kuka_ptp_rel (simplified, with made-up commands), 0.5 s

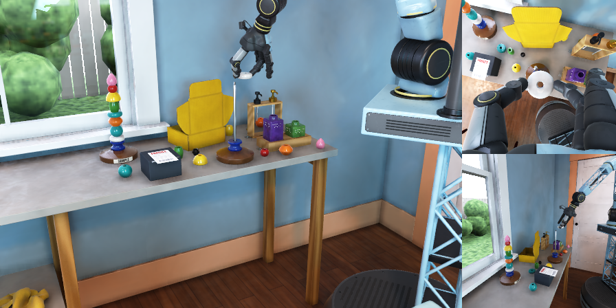R joints -52 16 -50 128 0 16 121, 654 9 346, 44 -18 -88, -42 -91 -3, 48, tips 0 -34 176, 30 102 174, 0 38 178, -30 99 175. Torso joints 566. Camera -100 1554 666, 44 -83 -35, -89 -46 -1

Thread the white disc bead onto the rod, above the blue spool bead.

PTP_REL {A1 -0.46, A2 0.10, A3 -0.30, A4 0.10, A5 0.12, A6 -0.07, A7 0.08}
GRIP(33.5)
